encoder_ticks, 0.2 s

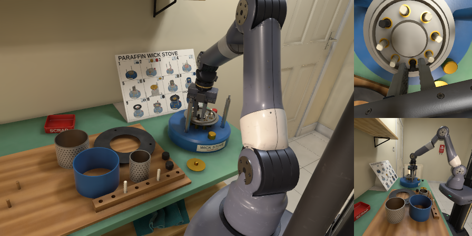R joints 36 37 86 0 56 29, 431 -273 124, 0 0 -100, -91 -41 0, 20. Torso joints 497. Base. Camera -44 524 650, 51 -69 -51, -77 -64 10
2462,2473,3032,2050,2686,2380,20,497,0,0,2048

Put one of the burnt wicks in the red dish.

2462,2475,3033,2050,2681,2379,20,497,0,0,2048
